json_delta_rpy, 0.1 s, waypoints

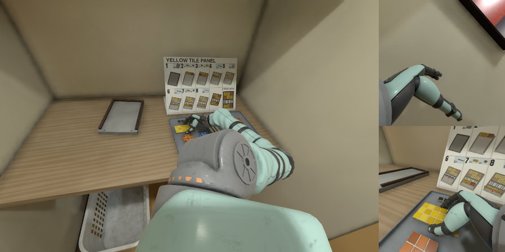R 149 -665 856, 58 32 -75, 48 -88 0, 29, tips 13 11 105, 13 68 105, 5 37 60. L 347 286 990, 79 -59 17, -55 -80 -25, 81, tips 13 10 103, 18 -89 104, 3 -89 105. Base. Head -78 41. Camera 58 -83 1401, 9 -74 -67, -97 -21 10

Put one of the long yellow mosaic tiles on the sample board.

{"right": {"position": {"x": 2.3, "y": -0.3, "z": 13.2}, "grip": 0.18, "thumb": {"thumb_x": 0.0, "thumb_y": 14.6, "thumb_z": -2.1}, "index": {"index_x": 0.8, "index_y": -13.9, "index_z": -2.2}, "middle": {"middle_x": 0.0, "middle_y": 0.0, "middle_z": -2.2}}, "left": {"position": {"x": 0.5, "y": 0.2, "z": -0.3}, "rotation": {"roll": -0.1, "pitch": -0.1, "yaw": 0.0}}, "base": {"forward": 0.1, "left": 0.1, "turn_left": 0.1}, "head": {"pan": 0.1, "tilt": 0.0}}
